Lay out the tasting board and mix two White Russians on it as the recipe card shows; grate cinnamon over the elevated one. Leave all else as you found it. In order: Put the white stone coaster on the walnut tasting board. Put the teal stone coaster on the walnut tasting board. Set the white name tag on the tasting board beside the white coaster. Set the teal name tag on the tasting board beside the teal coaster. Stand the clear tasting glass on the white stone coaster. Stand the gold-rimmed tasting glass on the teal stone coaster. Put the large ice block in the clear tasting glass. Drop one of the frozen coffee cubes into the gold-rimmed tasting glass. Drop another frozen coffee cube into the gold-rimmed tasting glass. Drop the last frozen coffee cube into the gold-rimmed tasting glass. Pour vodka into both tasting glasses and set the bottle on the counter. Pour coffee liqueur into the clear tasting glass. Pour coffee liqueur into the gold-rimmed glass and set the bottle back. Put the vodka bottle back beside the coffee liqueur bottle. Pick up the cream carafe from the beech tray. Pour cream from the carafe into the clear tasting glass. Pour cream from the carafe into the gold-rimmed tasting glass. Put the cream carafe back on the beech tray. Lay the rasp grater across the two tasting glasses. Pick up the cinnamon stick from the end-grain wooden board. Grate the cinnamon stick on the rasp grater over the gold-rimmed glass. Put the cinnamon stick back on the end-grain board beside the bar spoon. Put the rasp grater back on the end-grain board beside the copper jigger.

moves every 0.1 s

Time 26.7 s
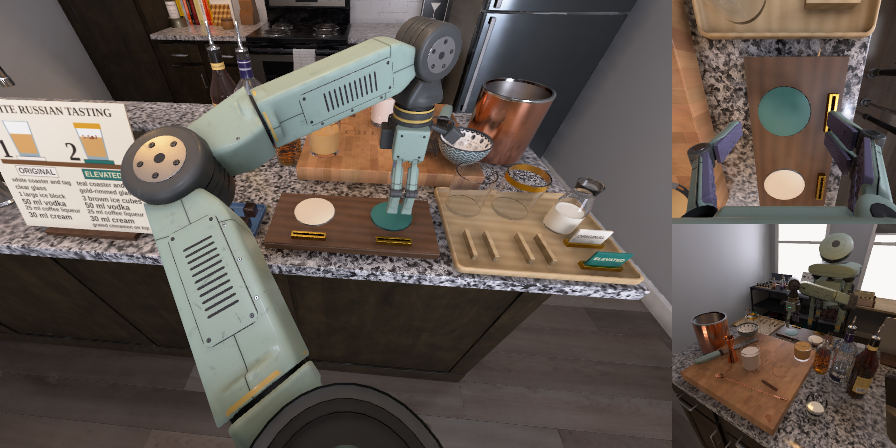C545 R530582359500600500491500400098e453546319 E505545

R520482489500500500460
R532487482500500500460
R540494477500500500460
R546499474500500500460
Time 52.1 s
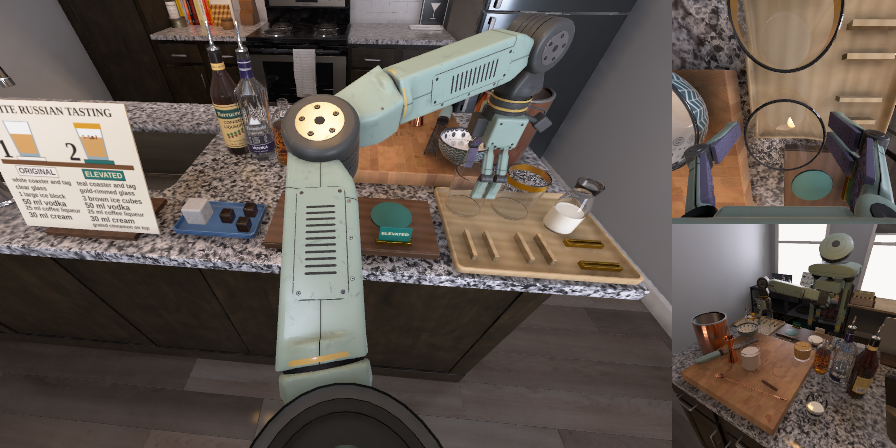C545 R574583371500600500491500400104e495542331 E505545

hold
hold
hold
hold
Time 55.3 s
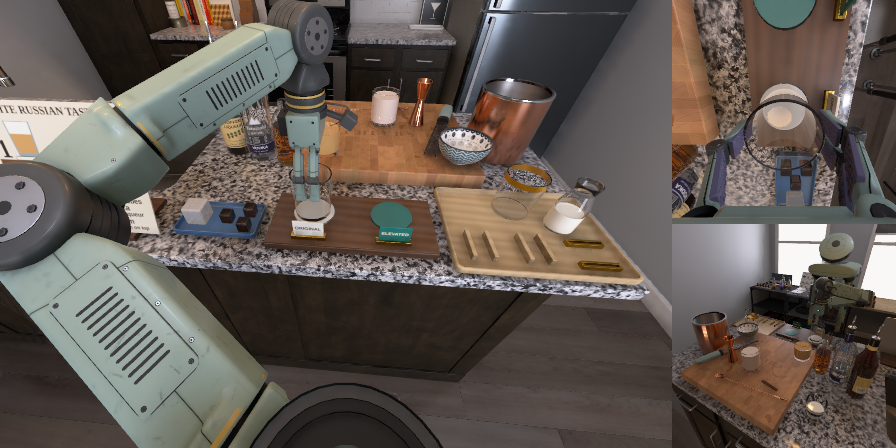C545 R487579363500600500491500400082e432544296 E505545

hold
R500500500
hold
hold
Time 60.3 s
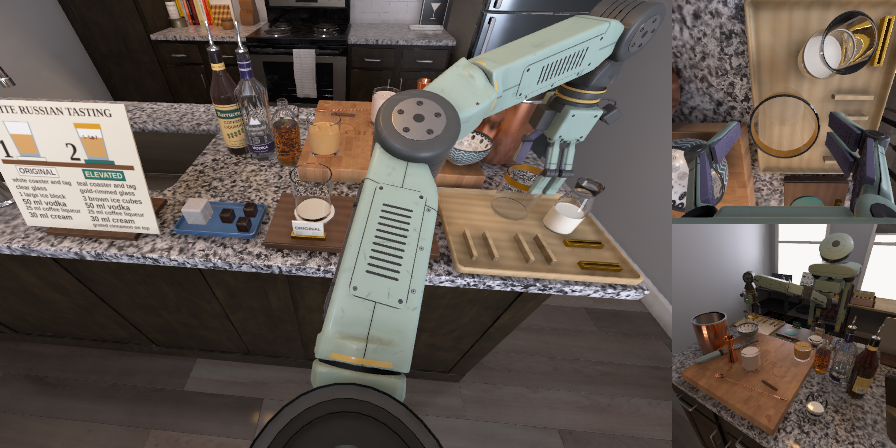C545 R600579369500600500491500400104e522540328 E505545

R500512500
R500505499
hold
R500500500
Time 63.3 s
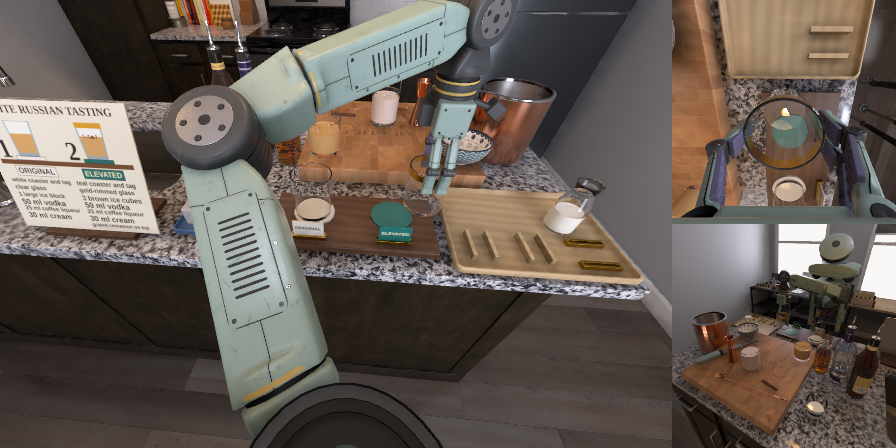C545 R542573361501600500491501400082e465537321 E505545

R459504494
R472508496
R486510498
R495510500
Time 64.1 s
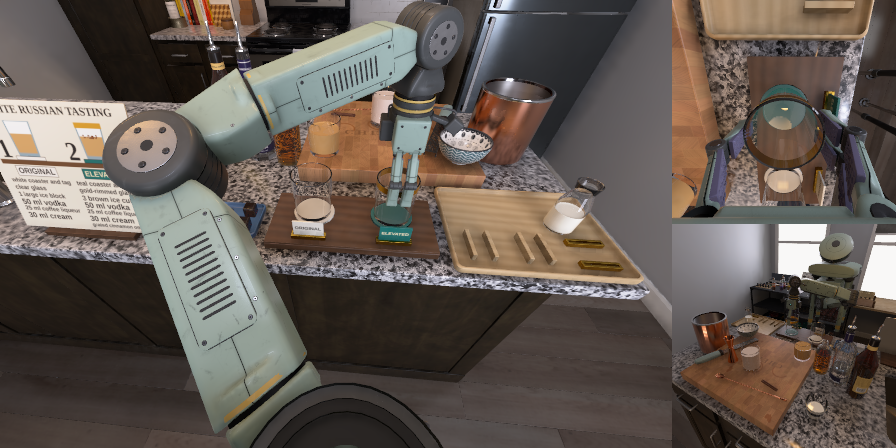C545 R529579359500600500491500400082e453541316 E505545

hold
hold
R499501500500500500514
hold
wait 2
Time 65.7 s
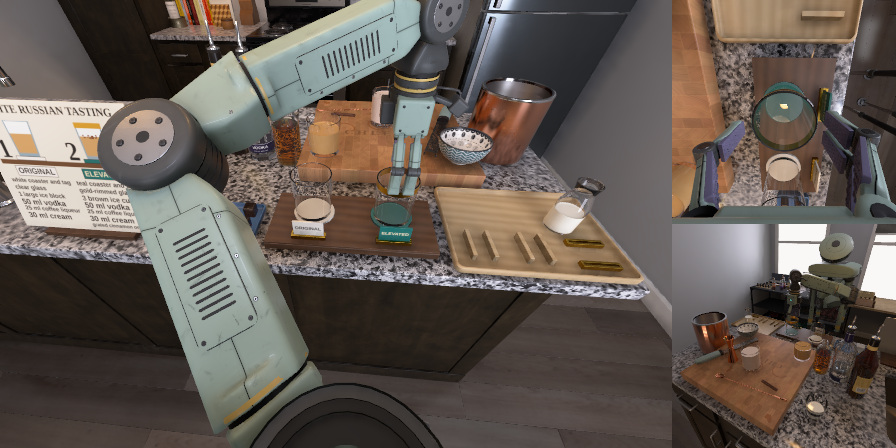C545 R528570359500600500493500400096e454537315 E505545

R459488501500482500500
R449496501500478500500
R444499501500475500500
R443500501499474500500
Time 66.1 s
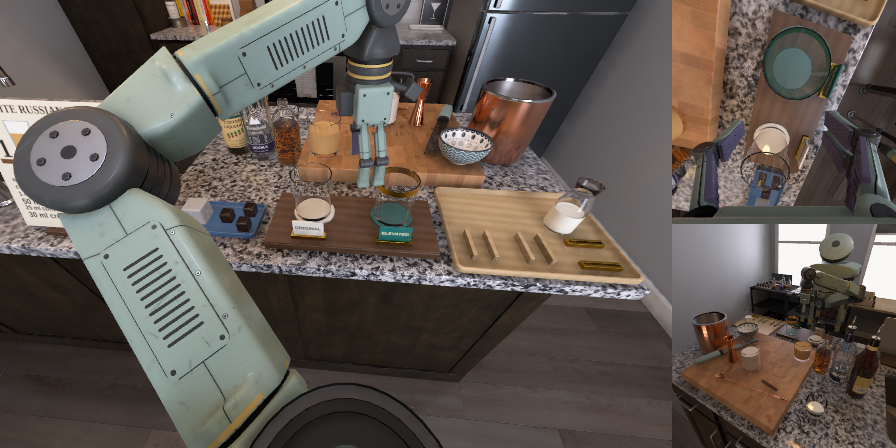C545 R508567359501600501523500403096e443536304 E505545

R443501501499474501500
R443501501500474501500
R443500501500474501500
R443500501500475500500
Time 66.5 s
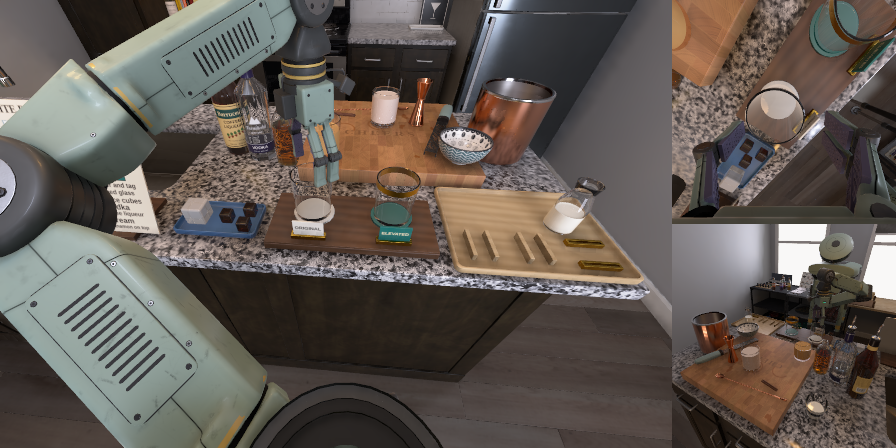C545 R488567360500600500553500416096e433536292 E505545

R443500502500475500500
R444500501500475500500
R442501501499474501500
R441502501500474501500
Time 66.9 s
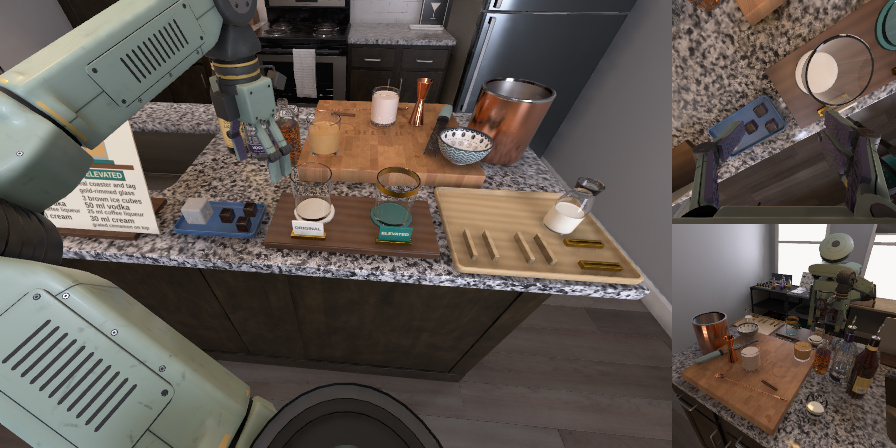C545 R460567360501600500583499445096e427537282 E505545

R443506501500475501500
R445511501500475501500
R453518501500479501500
R462525501500483500500
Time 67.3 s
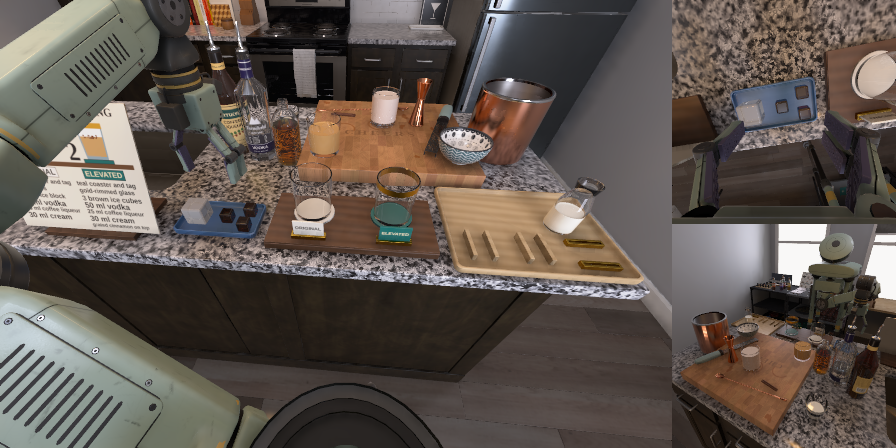C545 R438572361501600500597499477096e424539276 E505545

R472526501500487500500
R485521501500493501500
R494514500
hold
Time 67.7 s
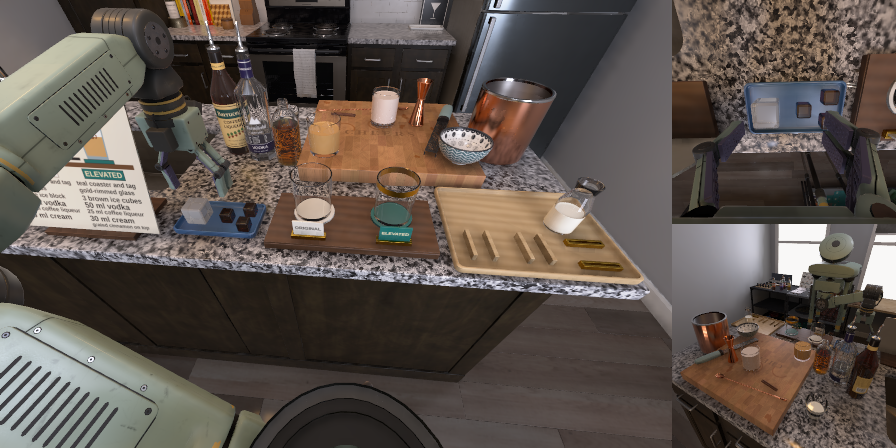C545 R430581361500600499599500489096e421543274 E505545

R499502500500499500500
hold
hold
R501500500
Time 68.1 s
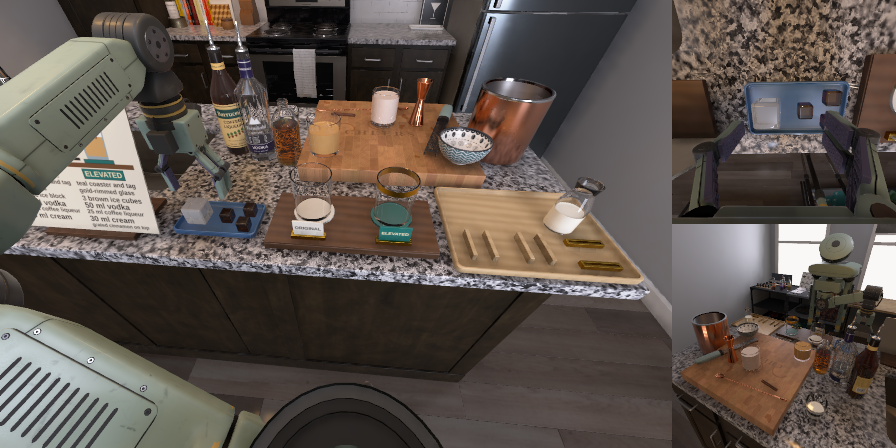C545 R430581361500600499599500490096e421543274 E505545

hold
R499500500501500500460
R496500500501500500460
R491501500500499500460
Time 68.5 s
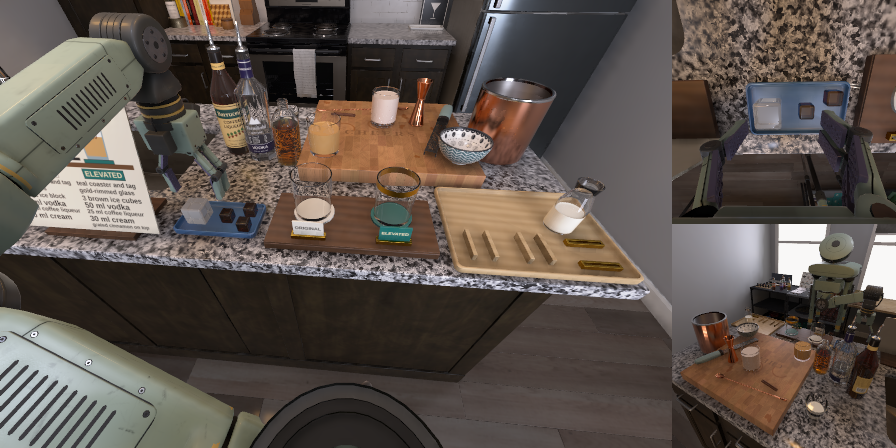C545 R429581361500600500599500490088e421543274 E505545

R487501501
R486504501500498500500
R488508501
R492513501
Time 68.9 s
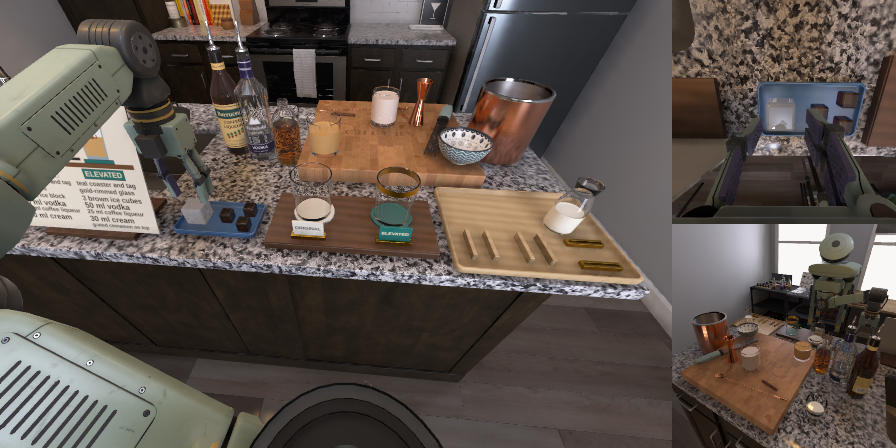C545 R423584361500600500600500492054e420544274 E505545

R496519501
R499520500
R500515500
R500507500
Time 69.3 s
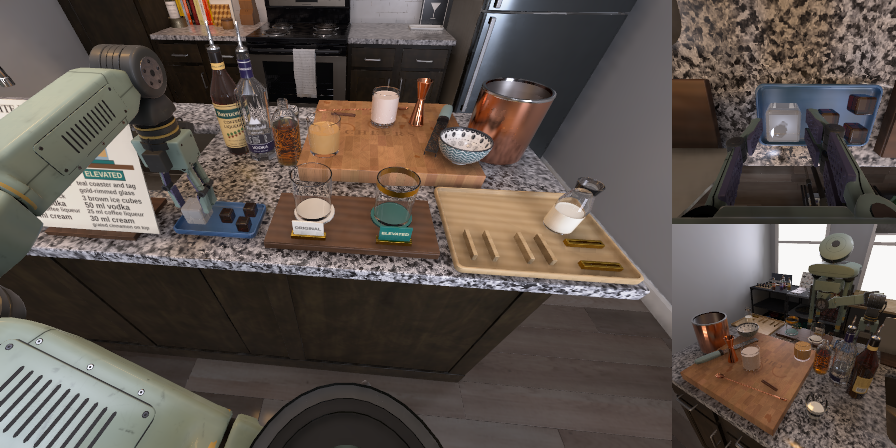C545 R423591361500600500600500492054e419548273 E505545

hold
hold
hold
R500500500500499500480
hold
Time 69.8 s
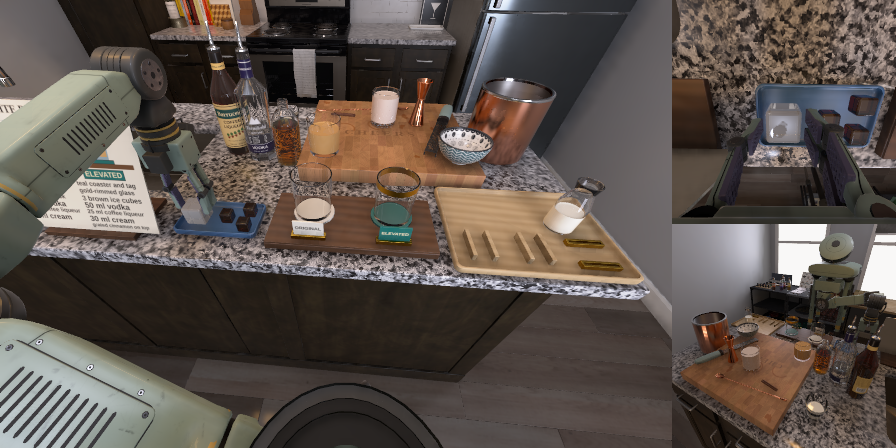C545 R423591361500600500600500493051e419548273 E505545

R500500500500500500500
hold
hold
hold
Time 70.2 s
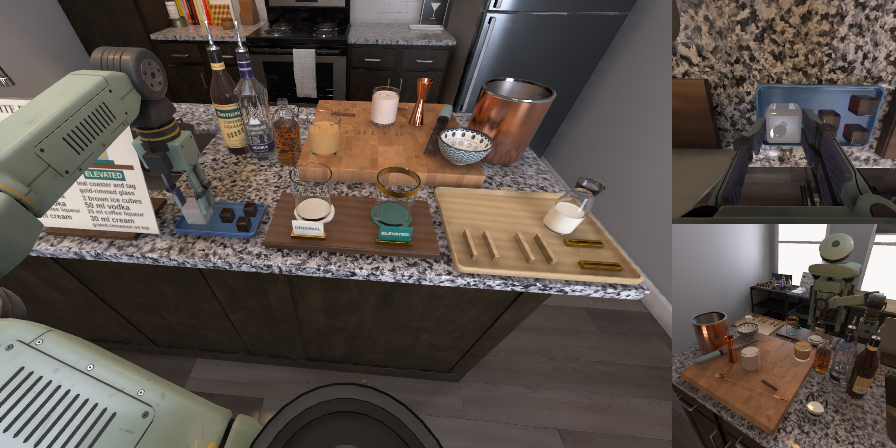C545 R423591361500600500600500492044e419548273 E505545

R500497500
R500493499
R503484499
R508474499
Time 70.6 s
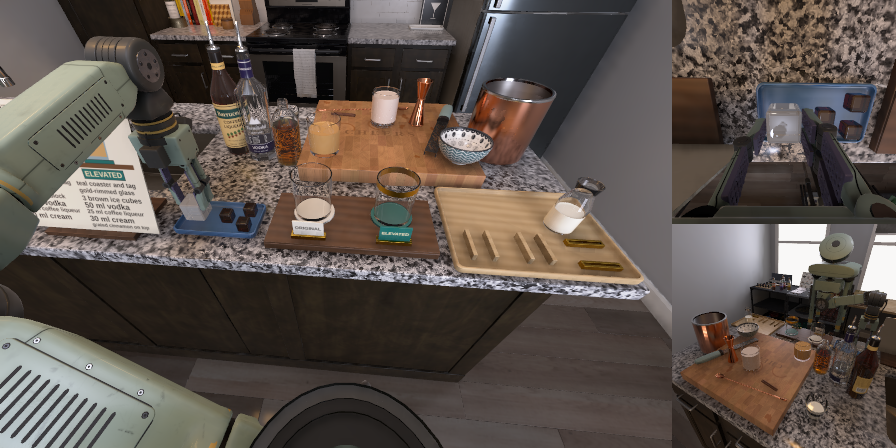C545 R424587361500600500600500492043e419546273 E505545

R519467500
R532467501
R542469501
R546471501e511486512
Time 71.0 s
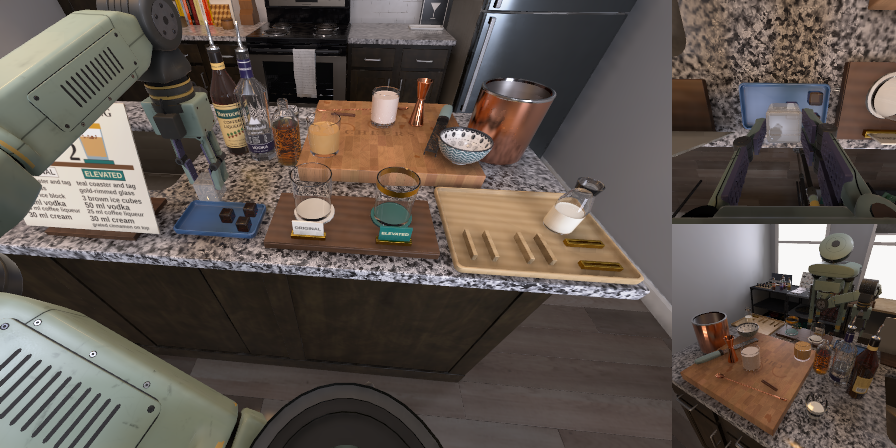C545 R435575361500600500600500492043e423539275 E505545

R548470501e510492516
R548471501500501499500e511492517
R550474501
R552477501
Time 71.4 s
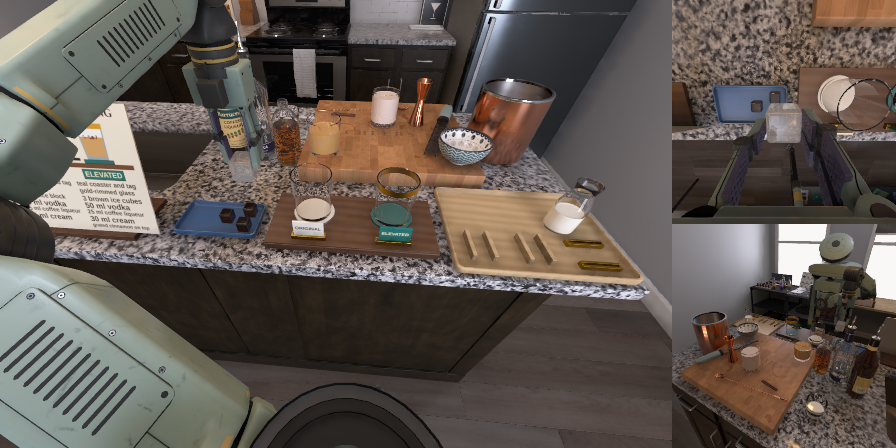C545 R458562362500600500600500492043e428534282 E505545

R552484501
R553491501
R551497501
R547502501500501500500
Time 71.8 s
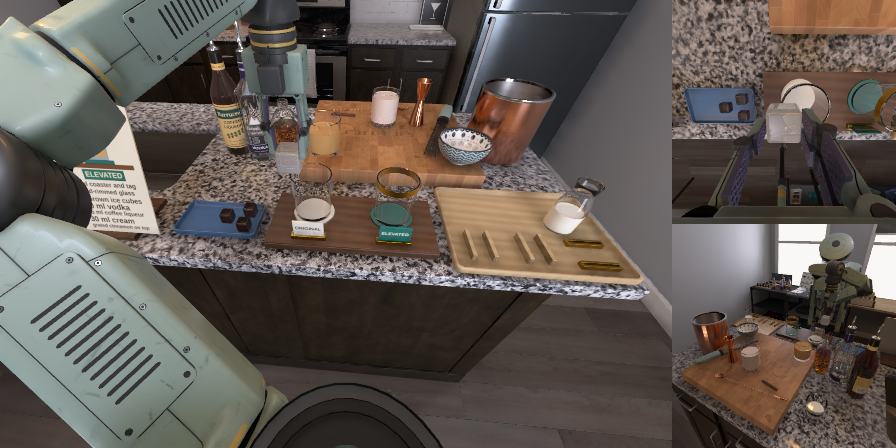C545 R480558362500600500600500491043e435529289 E505545

R534509500
R516516500
R504521500
R499522500
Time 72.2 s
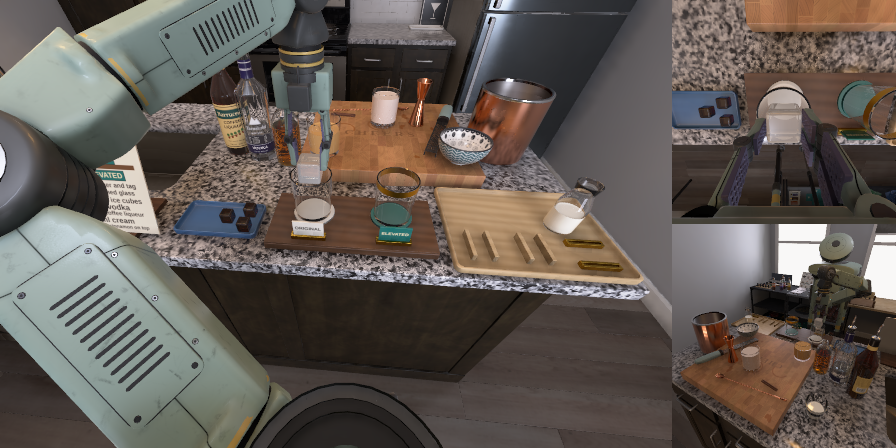C545 R487565362500600500600500491043e437530292 E505545

R500519500
R500512500
R500506501
hold
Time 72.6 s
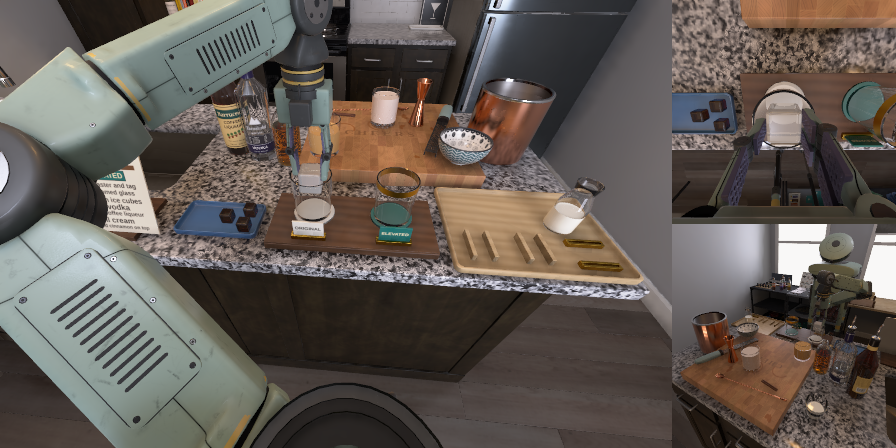C545 R487570362500600500600500491043e435532292 E505545

hold
hold
R499500499500500500510
R499500500500500500509
R500500500
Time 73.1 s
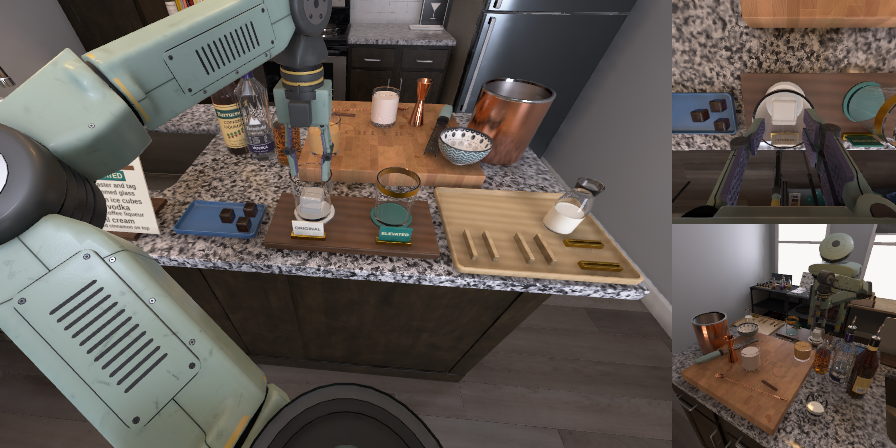C545 R486570362500600500600500491052e435532292 E505545

hold
hold
hold
R500497500
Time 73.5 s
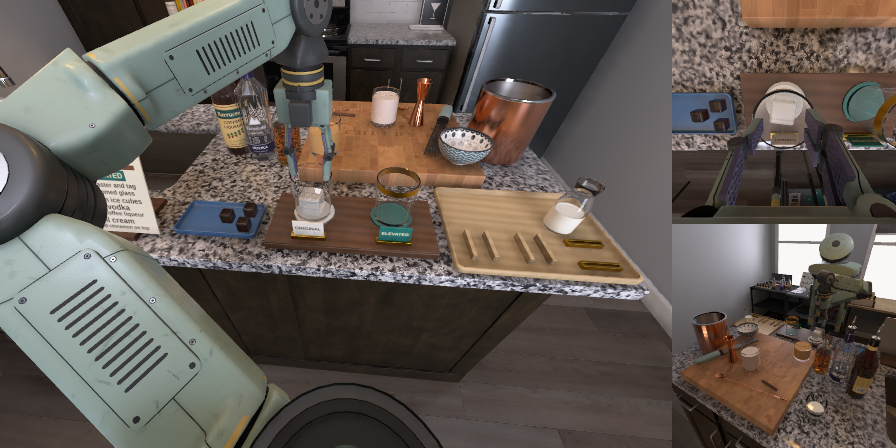C545 R486570362500600500600500491053e435532292 E505545

R499491500
R491487499
R477487499500499500500
R463491499
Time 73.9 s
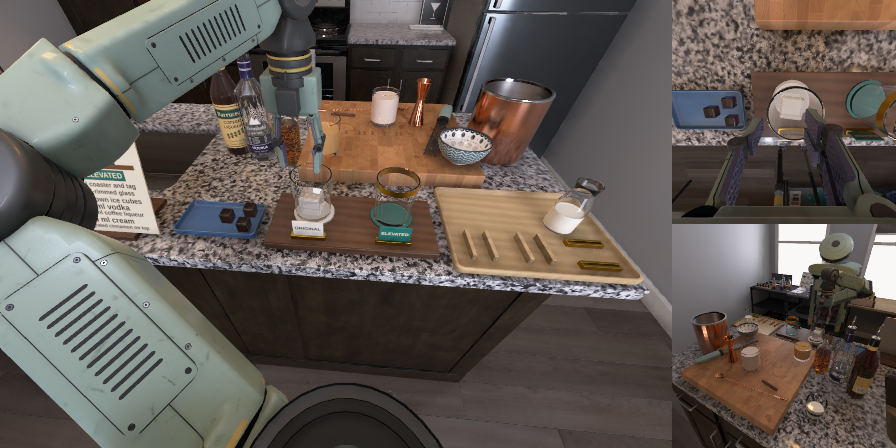C545 R480565362500600500600500491053e435531290 E505545

R453498498
R449506498
R449514497500499500500
R449520498
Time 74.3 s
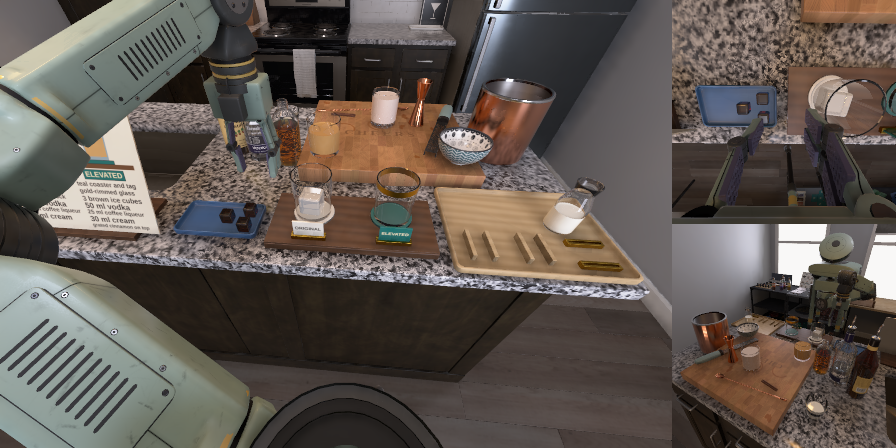C545 R459569361501600500600499492053e428535282 E505545

R450525498
R456528498
R462531498
R472528499500499501500
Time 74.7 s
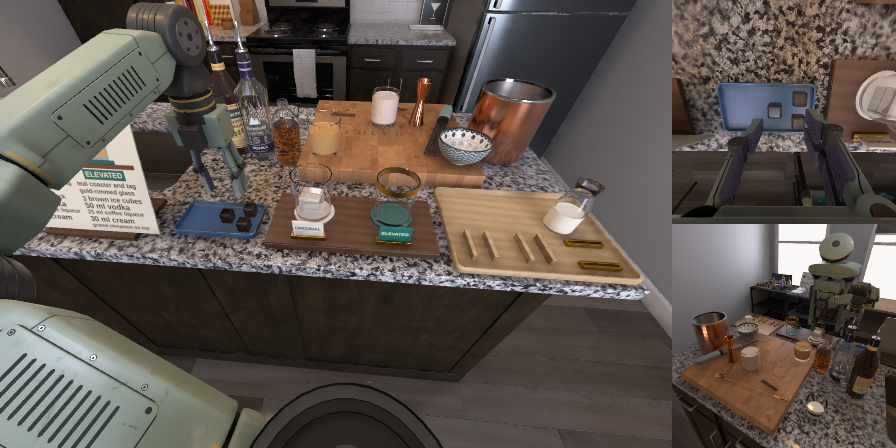C545 R441580360501600500600499493053e421543276 E505545

R484522499
R494513500
R498506500
hold
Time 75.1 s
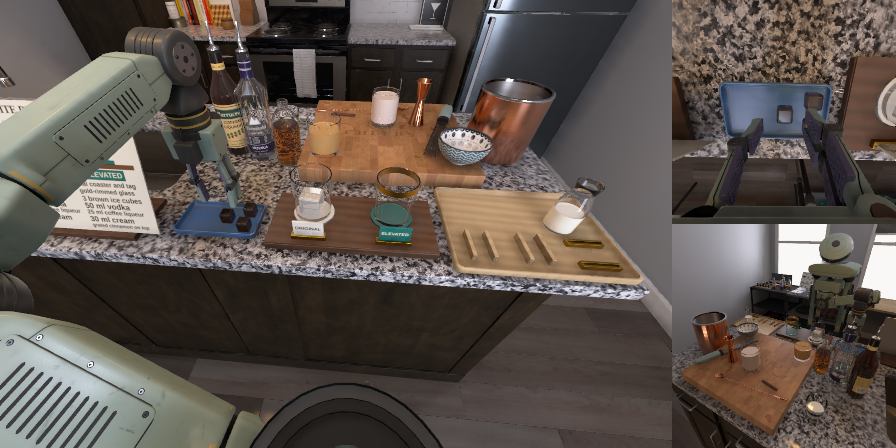C545 R439585360500600500600500493053e420546275 E505545

hold
hold
R500505500500500500484
R500512500500501500500
R499519500
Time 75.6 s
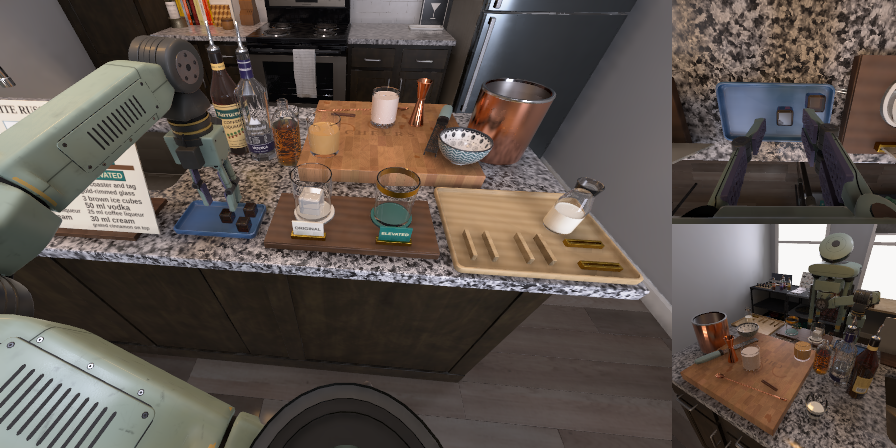C545 R439589360500600500600500492042e419548274 E505545

R499522501
R499518501
R500512500
hold
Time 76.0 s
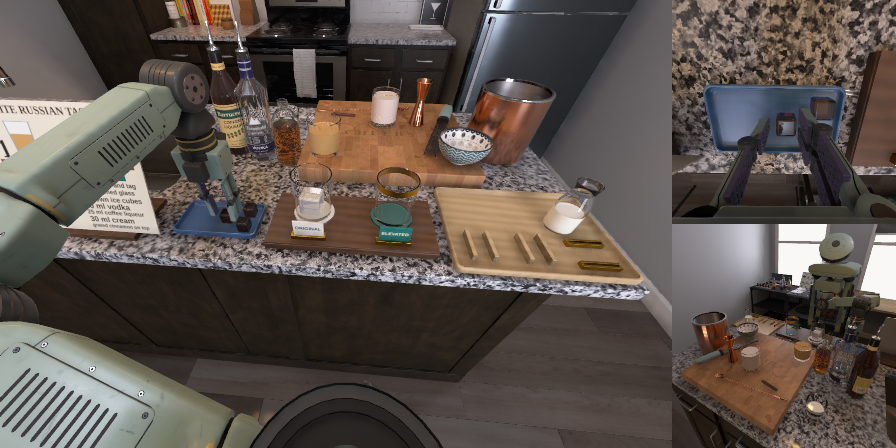C545 R438595360500600500600500492037e418551274 E505545

R500501500
hold
hold
R500500500500500500480
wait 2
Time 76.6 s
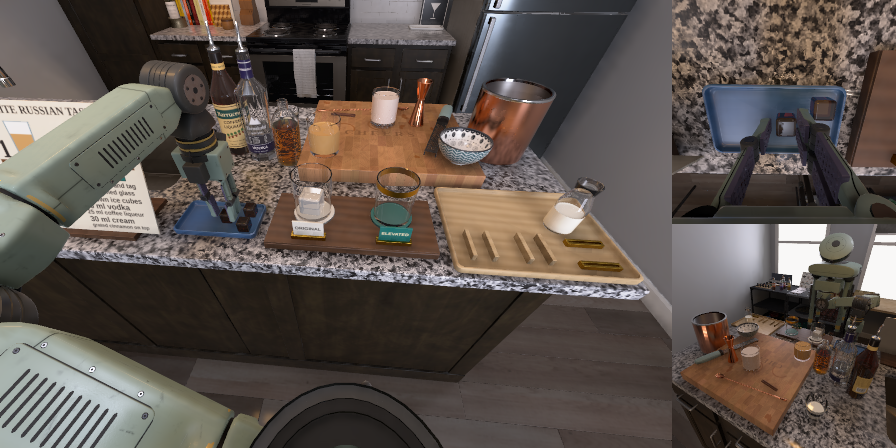C545 R438595360500600500600500492029e418551274 E505545

hold
hold
hold
hold
hold
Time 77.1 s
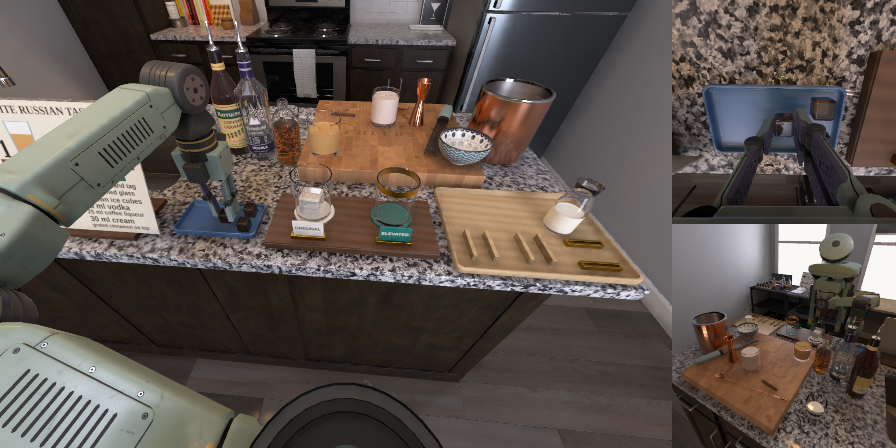C545 R438595360500600500600500492025e418551274 E505545

R500497500
R499493500
R501483500
R506472500
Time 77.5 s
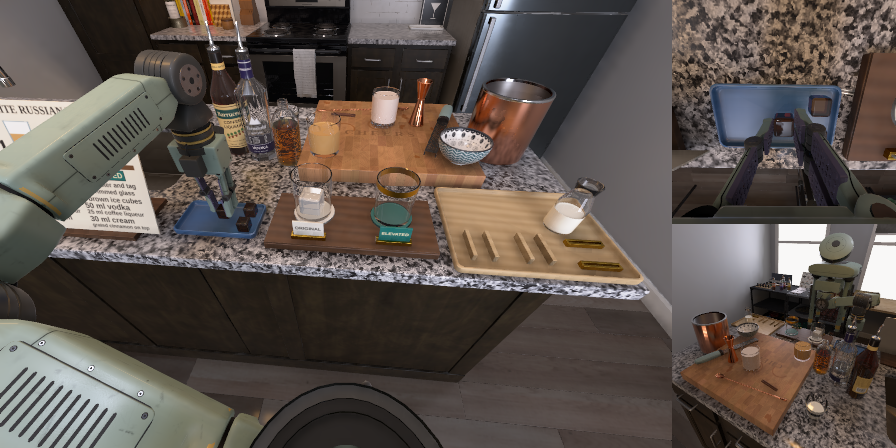C545 R438592360500600500600500492025e418550274 E505545

R514463500
R523459501
R532457500
R537459501
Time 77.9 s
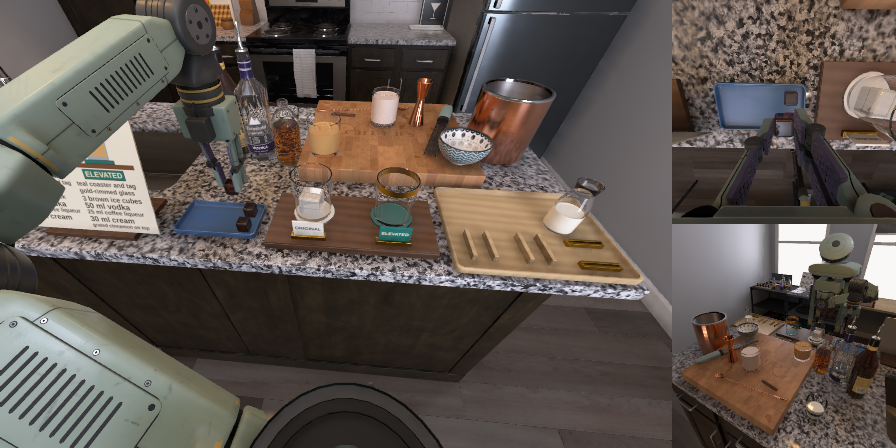C545 R447575360500600500600500492025e423541277 E505545

R540465501
R544473501
R548482501500501500500
R551490501
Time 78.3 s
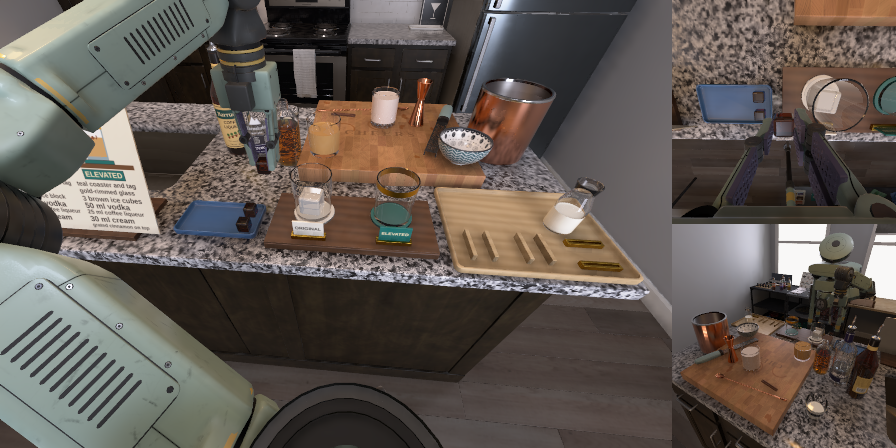C545 R468563361499600500600501492025e430533283 E505545

R554496501
R555499501500500499500
R557500501e517504530
R557500501e519506532
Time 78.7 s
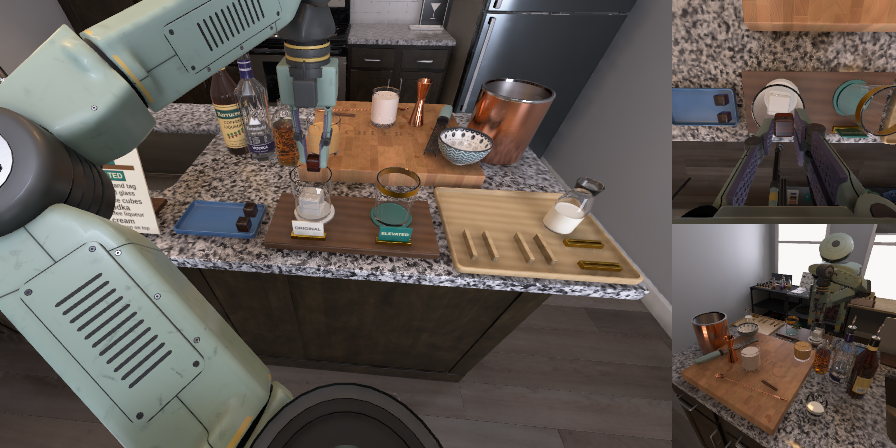C545 R492562361500600500600500492025e437530293 E505545

R556501502
R556500502
R557500501e528504532
R557500501e530507533
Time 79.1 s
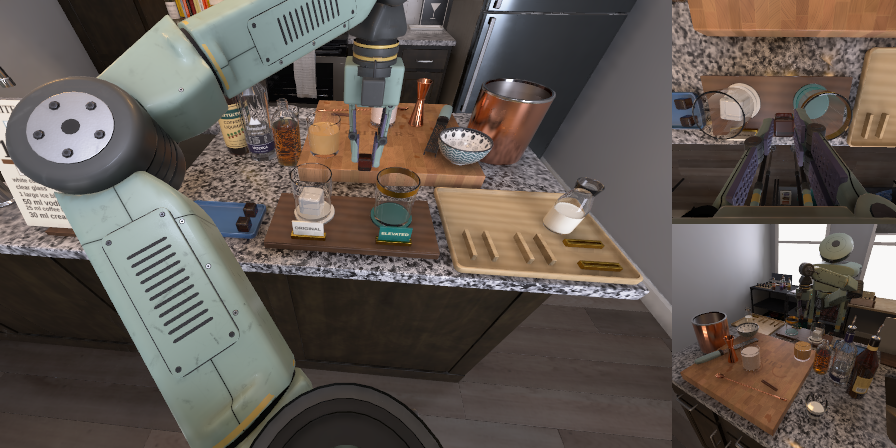C545 R515562362500600500600500492025e449530305 E505545

R550503501
R543505501
R529510501500501499500
R513516501
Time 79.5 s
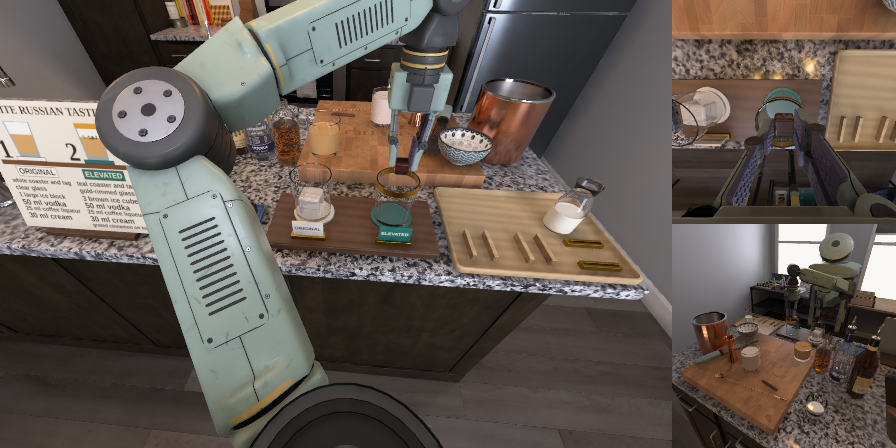C545 R530564362500600500600500491025e459530314 E505545

R503517500
R499512500
R500506500
R500503500
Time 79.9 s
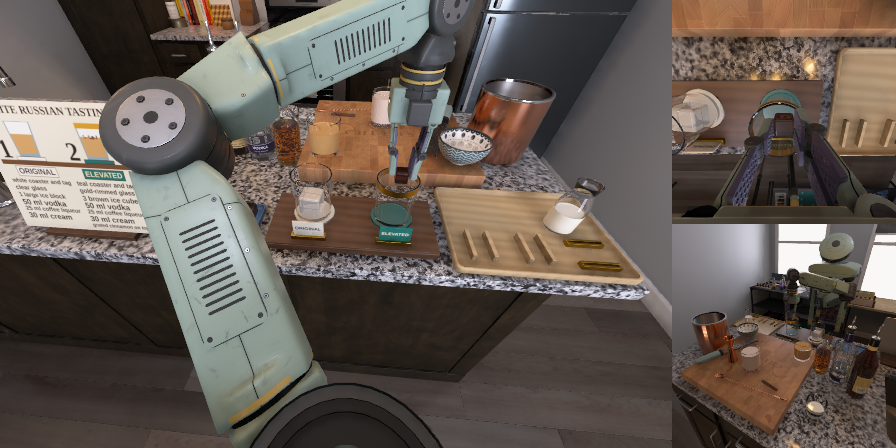C545 R531570362500600500600500491025e458533315 E505545

hold
hold
hold
R500499500500500500511
hold
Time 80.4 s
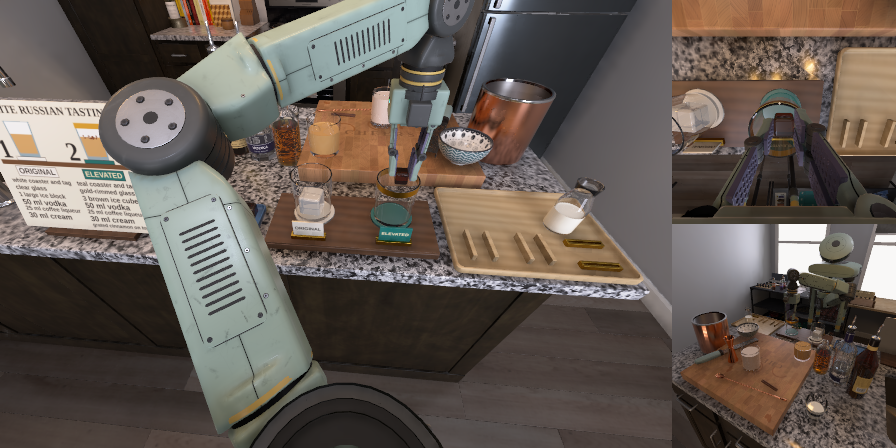C545 R531570362500600500600500491027e458533315 E505545

hold
hold
hold
hold
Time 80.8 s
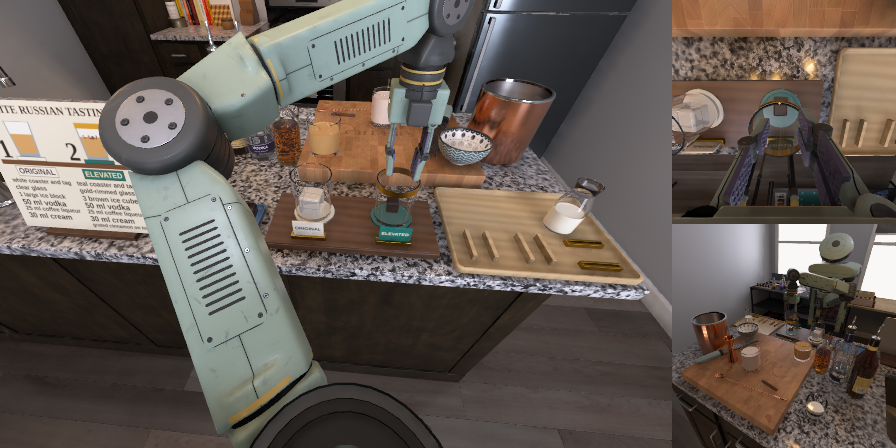C545 R531570362500600500600500491036e458533315 E505545

R500497500501500499500
R499491500502500497500
R491487499504500495500
R478487498505499493500
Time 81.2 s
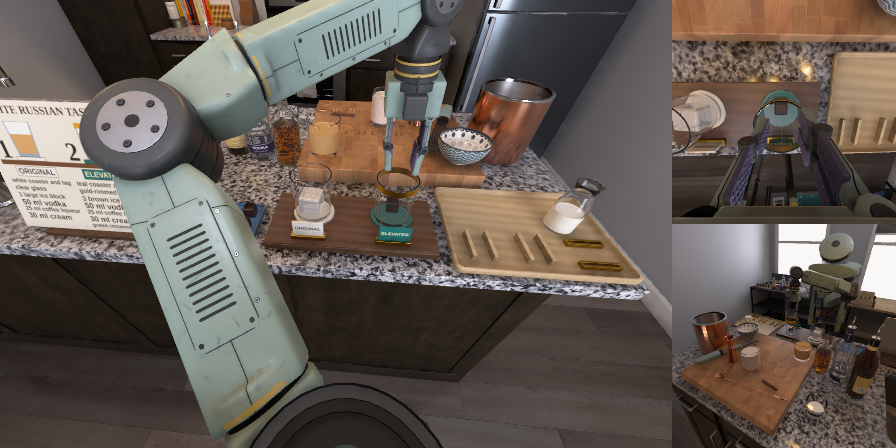C545 R530567362504600503599496491036e455532313 E505545

R463490497504499493500
R451495495
R445499494
R443501494
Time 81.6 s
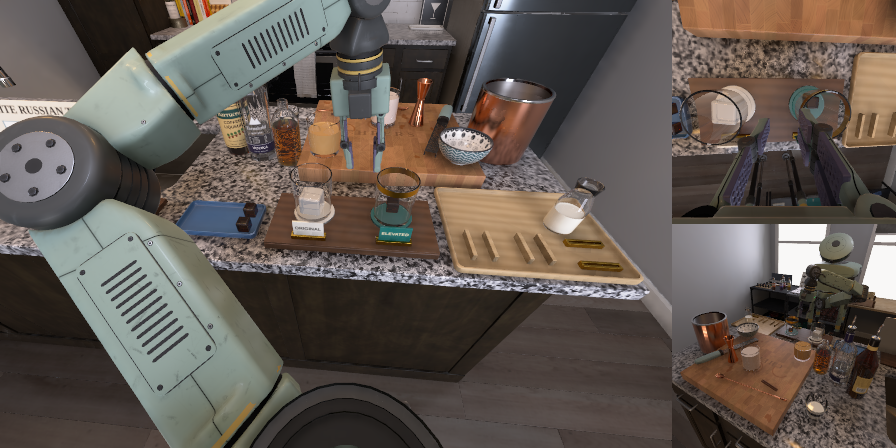C545 R508564360511599507599490491036e440536302 E505545

R443501494500499500500
R444500494
R443500494
R442500494499499501500
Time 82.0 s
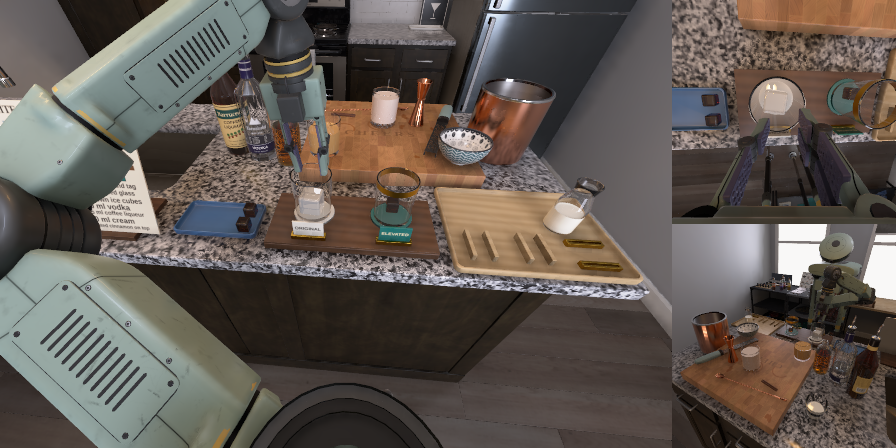C545 R484564357511599507599490492036e429541290 E505545

R444503495e483505472
R445506495499499502500e487498470
R449513495498499503500
R453523494497499505500
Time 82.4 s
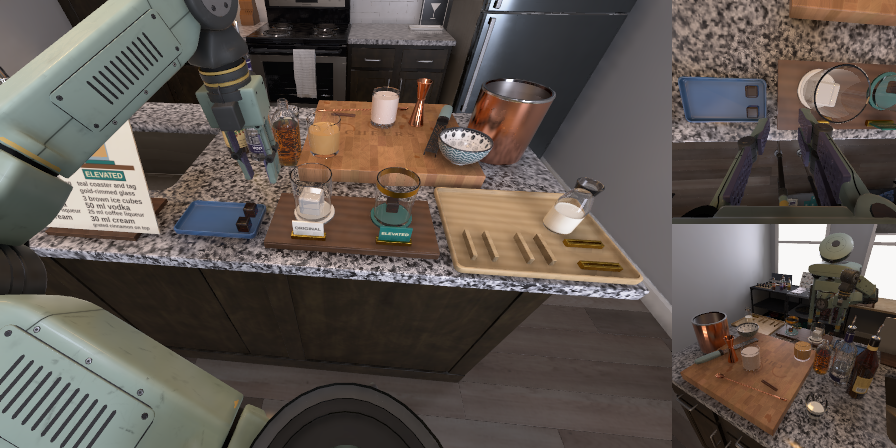C545 R465567355509599506599491494036e422543278 E505545

R461532496496500506500
R468537497496500506500e495500485
R478535497497500505500e497497487
R487526498498499504500e498499492
